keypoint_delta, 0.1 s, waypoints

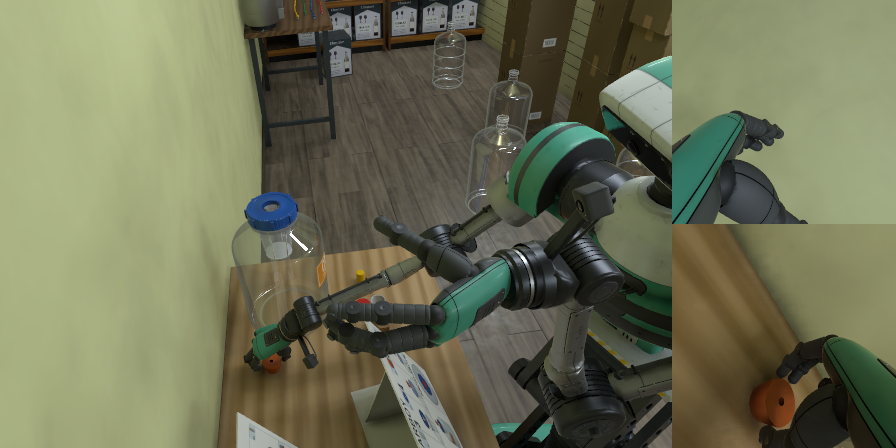R -236 1054 788, -8 95 30, -97 0 -26, 53, tips 15 15 124, 23 82 125, 6 84 125, -10 40 65, -21 39 59. L 4 331 349, -91 -16 39, 41 -13 90, 96, tips 15 12 123, 21 -106 124, 4 -106 125, -13 -107 122, -28 -104 102. Base. Camera 1763, -4 62 78, 100 7 0

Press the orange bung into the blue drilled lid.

R501499500503500502494500498t500498500i500500500m500499500r500500501l500500499 L500501499501499502499499502 B500500501
